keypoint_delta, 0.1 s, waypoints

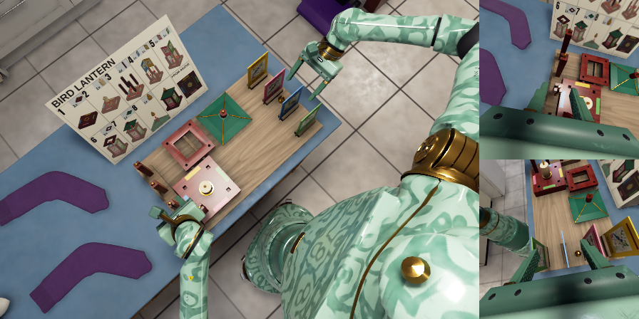R 182 881 421, -45 79 -42, -68 0 73, 80. L -184 880 68, -42 79 45, 74 0 68, 42. Base. Camera 1938, 0 98 22, 100 0 0

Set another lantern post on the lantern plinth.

R500500499499500501500500503 L492530510500501500500501500 B500500500
